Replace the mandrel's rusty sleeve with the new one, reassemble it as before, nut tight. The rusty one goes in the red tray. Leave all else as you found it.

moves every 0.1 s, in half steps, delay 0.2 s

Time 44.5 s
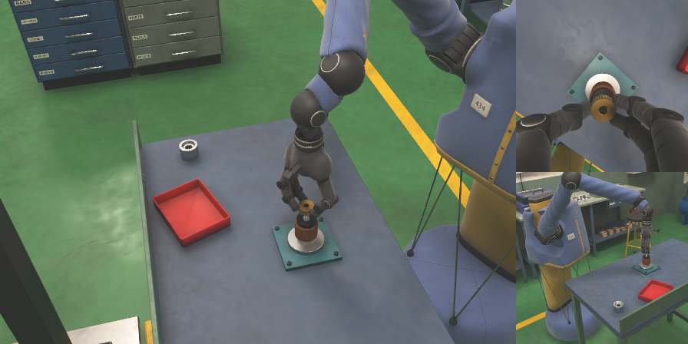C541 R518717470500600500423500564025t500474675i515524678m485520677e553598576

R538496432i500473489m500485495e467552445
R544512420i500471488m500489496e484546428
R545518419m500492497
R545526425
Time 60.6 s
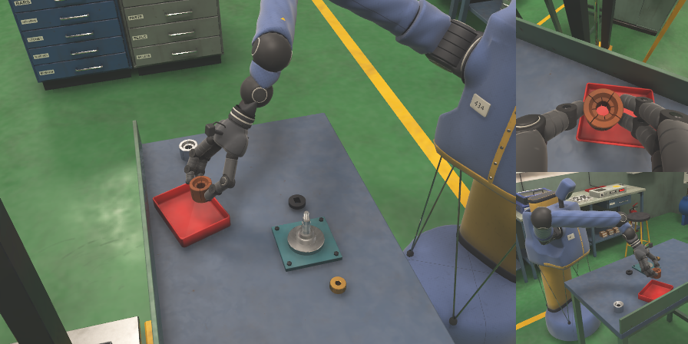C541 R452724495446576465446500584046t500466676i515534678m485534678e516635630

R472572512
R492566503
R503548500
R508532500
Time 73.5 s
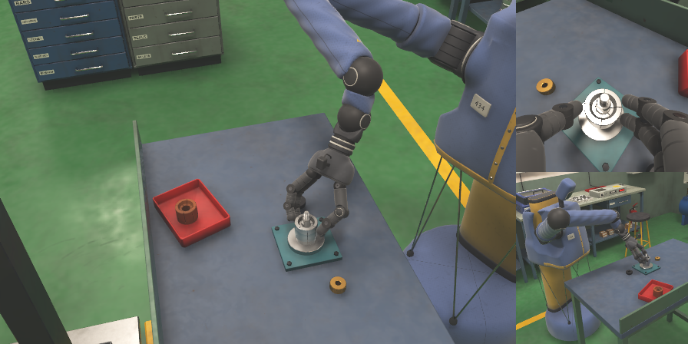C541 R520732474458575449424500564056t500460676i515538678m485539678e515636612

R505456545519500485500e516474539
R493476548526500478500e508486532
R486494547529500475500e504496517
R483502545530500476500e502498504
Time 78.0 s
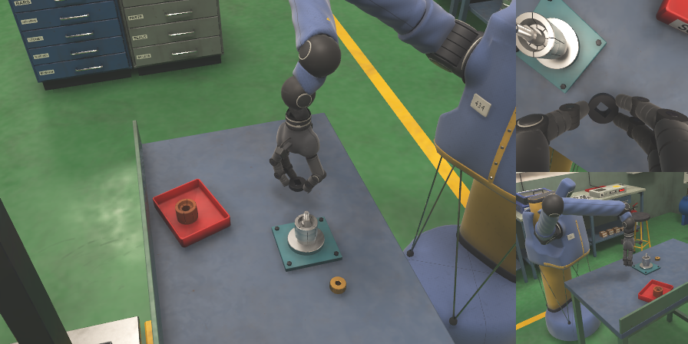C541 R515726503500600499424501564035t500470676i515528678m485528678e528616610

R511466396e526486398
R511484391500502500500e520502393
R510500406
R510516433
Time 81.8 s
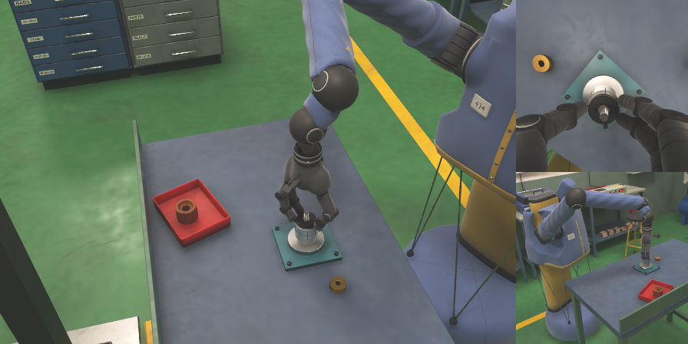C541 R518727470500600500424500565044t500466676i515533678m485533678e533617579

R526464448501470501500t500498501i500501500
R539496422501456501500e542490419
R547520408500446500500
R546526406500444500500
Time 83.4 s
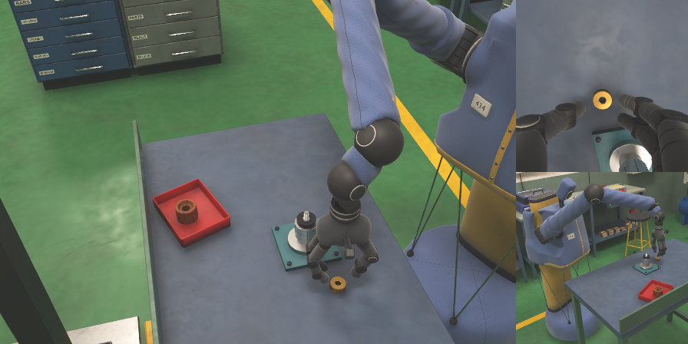C541 R534739438500600500400500503047t500464677i515534678m485534678e547621546

R503532500t500499500m500499500
R506528500
R506524500i500501500
R503516500
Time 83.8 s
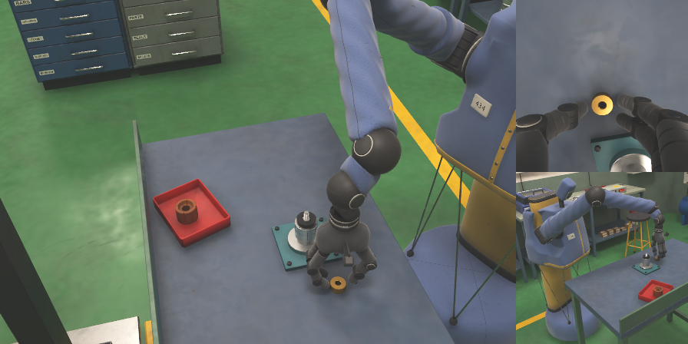C541 R534746438500600500400500503043t500467676i515532678m485533678e544625544

hold
hold
hold
Rt500505500i500495500m500496500
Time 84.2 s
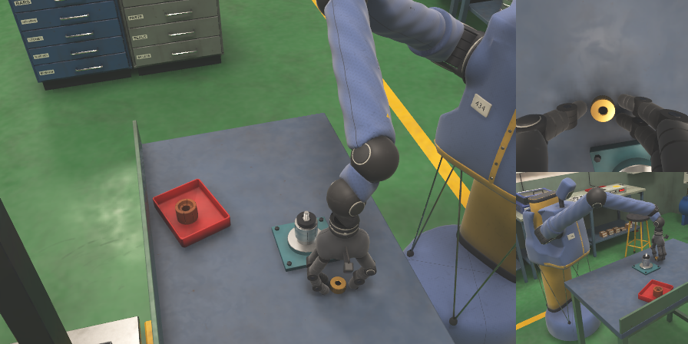C541 R534749438500600500400500503044t500466676i515533678m485533678e544626544

hold
Rt500505500i500495500m500496500
Rt500505500i500495500m500496500
Rt500505500i500495500m500496500
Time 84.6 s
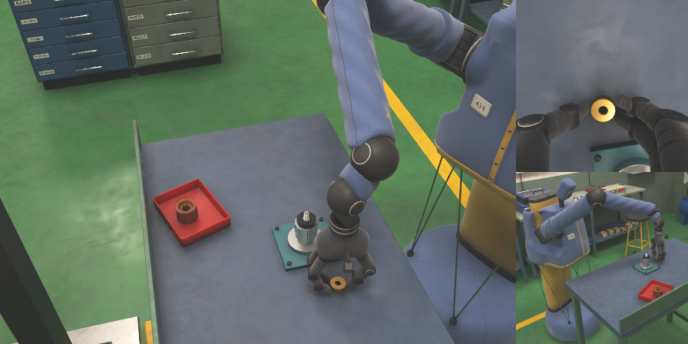C541 R534749438500600500400500503035t500471676i515528678m485529678e544626544

Rt500499500i500495500m500496500
Rt500499500i500500499m500496501
Rt500506498i500495498m500497499
Rt500520494i500488496m500490497
Rt500529488i500480493m500482493
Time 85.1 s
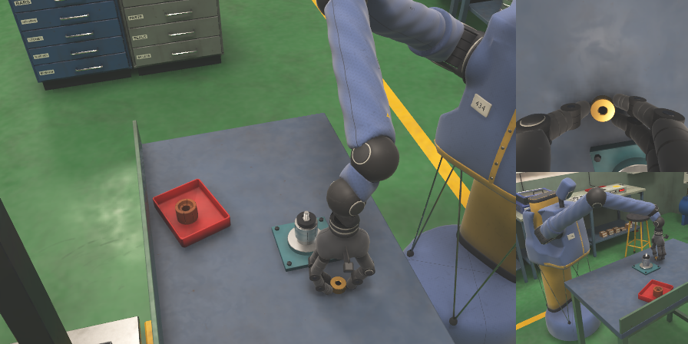C541 R534749438500600500400500503030t500472677i515525678m485525678e544626544

R503488500t500522492i500484495m500485495
R503468500i500483495m500484495
R503442500m500484494
R503418500
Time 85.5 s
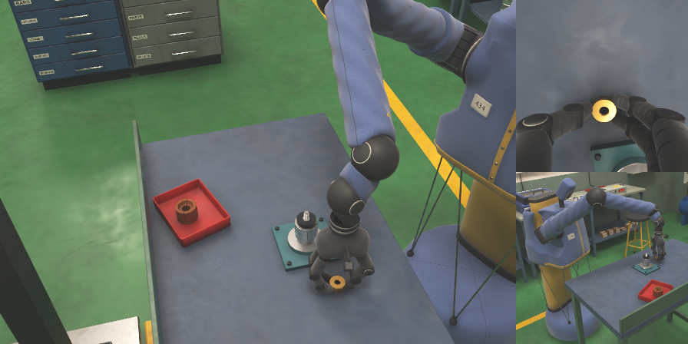C541 R534746438500600500400500503026t500475676i515524678m485525678e544625545

R499406504t500523490i500480493m500481493
R493404513500498500500t500526488i500478492m500479492
R486414533t500529487i500476491m500477491
R477430555501498499500
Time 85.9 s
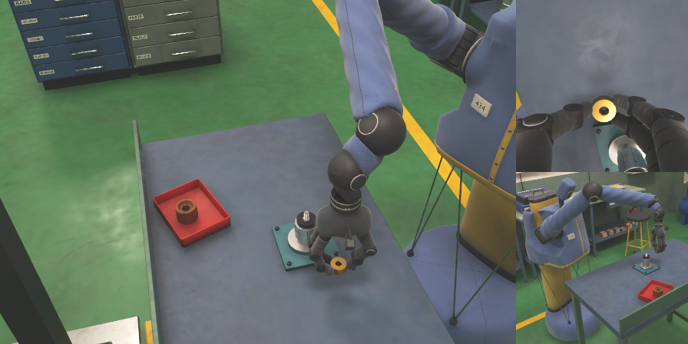C541 R533727439500600499400500503026t500476676i515524678m485525678e550615549

R470450571501496499500
R465470579500494500500
R462484585501494501500
R461490586503496500500
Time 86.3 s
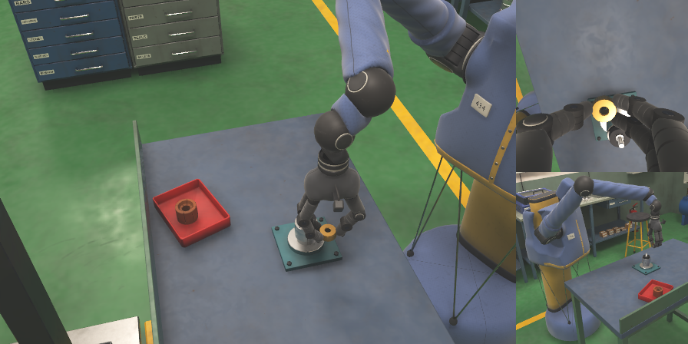C541 R526716454500600499400500500026t500476676i515524678m485525678e548607564

R469502572501496499500
R479514549500496500500
R491518527
R499508510
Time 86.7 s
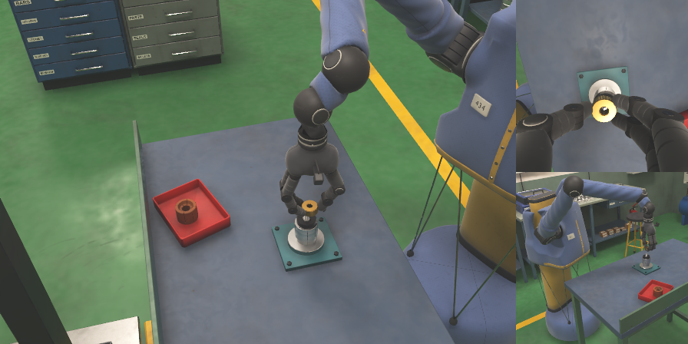C541 R519717470500600499400500496026t500476676i515524678m485525678e543606578

hold
hold
hold
hold
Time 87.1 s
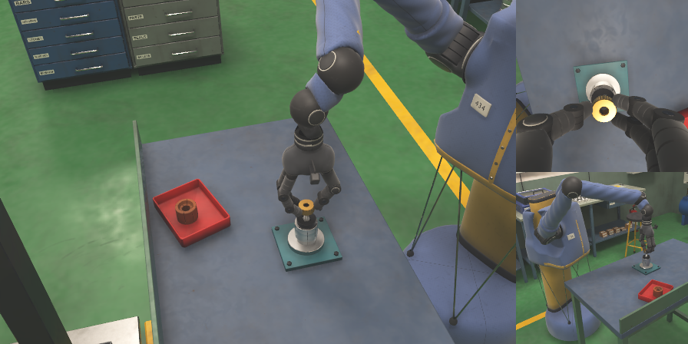C541 R518719471500600500400500496026t500476676i515524678m485525678e543606579

R504500498
R504502498
R504506498
R504510498
R503512500
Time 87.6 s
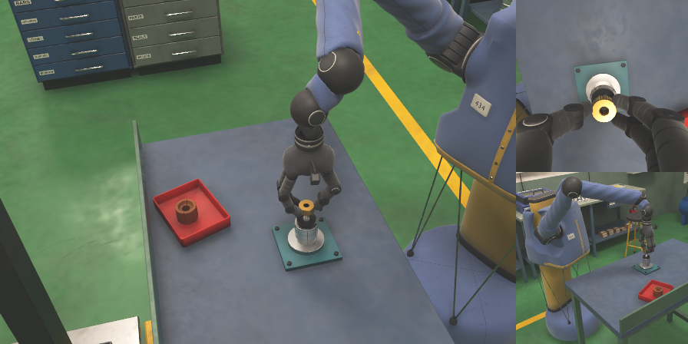C541 R518720471500600500400500496026t500476676i515524678m485525678e542606578

R503512500
R503512500
R503512500
hold
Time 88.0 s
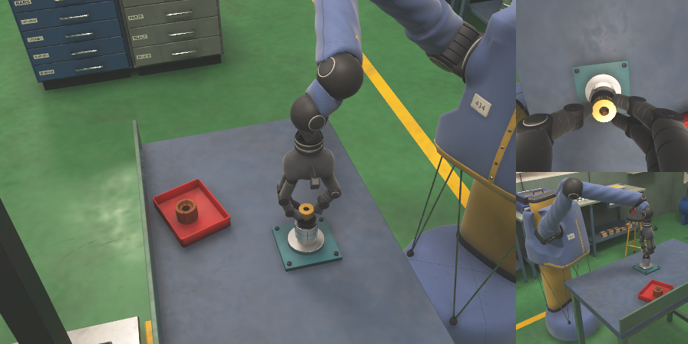C541 R518723471500600500400500496026t500476676i515524678m485525678e541608578

R504502498
hold
hold
R501502499500542500500
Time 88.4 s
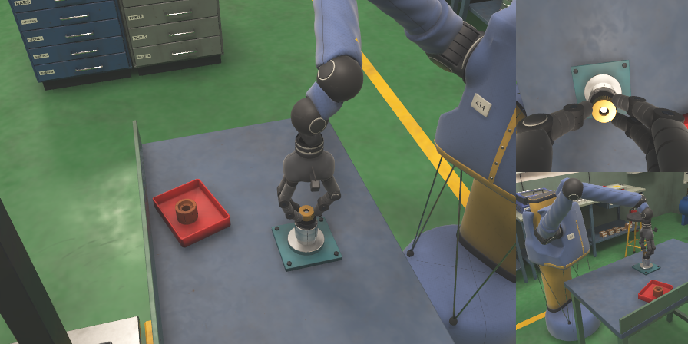C541 R518724471500600499400500496026t500476676i515524677m485525677e541608578

R500502497500586500500
R500502497501600499500
R500502497501602499500e473534497
R500502497500602500500
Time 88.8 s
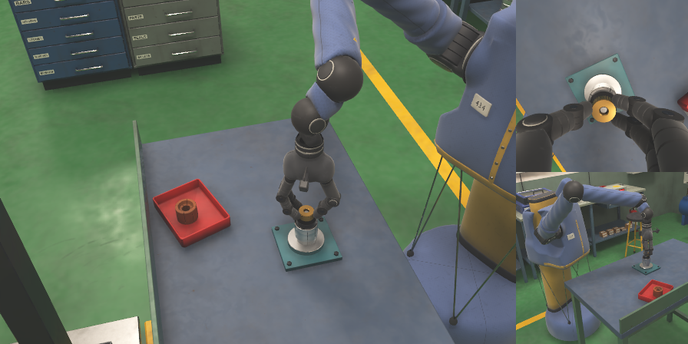C541 R518724471500600500411500545026t500476676i515523677m485524677e536613578

R501502499500602500500
R501502499500602500500
R501502499500600500500
R501502499500598500500e479530497
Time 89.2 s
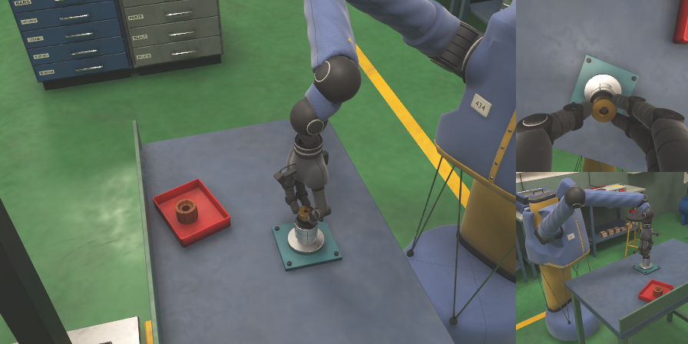C541 R518724471500600500467500594026t500476676i515524677m485525677e531619579

R501502499500598500500
R501502499500598500500
R501502499500598500500
R503502500500598500500e482528499
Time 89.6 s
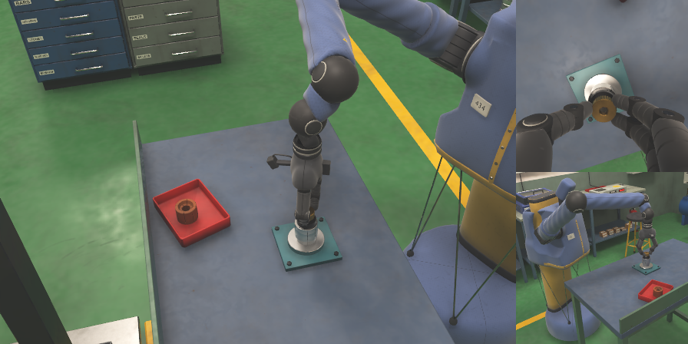C541 R517724471500600500539500592026t500476676i515524677m485525677e527625579

R503502500499598501500
R503502500500594503500e500500497
R503502500500590500500e504496496
R504502498500588500500i500477492m500476491
